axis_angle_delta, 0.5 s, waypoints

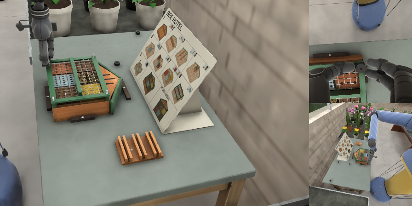R 467 -248 91, 1 1 -100, 28 96 1, 27, tips 0 -26 158, 15 24 160, -15 24 160. Base. Camera 282 -1409 754, 40 69 -60, 89 -45 7

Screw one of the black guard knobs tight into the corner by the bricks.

position: 0.2 0.1 0.0; rotation: 0.00 -0.01 1.00 54.9; gripper: 2.7; thumb: 0.0 0.0 0.0; index: 0.0 0.0 0.0; middle: 0.0 0.0 0.0
base: 0.0 0.0 0.0
